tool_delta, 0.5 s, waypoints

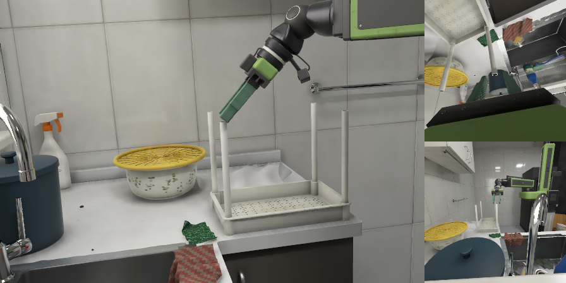R 24 128 922, -67 74 1, -1 1 -100, 44. Camera 420, -1 20 98, 100 6 0

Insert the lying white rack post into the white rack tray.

R472499470500502500500
